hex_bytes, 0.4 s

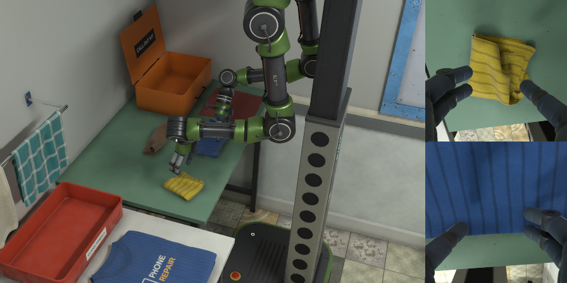R 47 1357 1851, -2 100 2, 34 -1 94, 64, tips 0 -41 145, 12 40 146, -12 40 146. L -101 1298 1556, -14 99 5, 57 4 82, 54, tips 0 36 145, 12 -35 147, -12 -35 146. Base. Camera 1401, 1 60 80, 100 -1 0

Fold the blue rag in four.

7CB7FD8C080C7CA7FE7DB800800800800800800800800800800800800800800800914800800800800800800800800800800800800
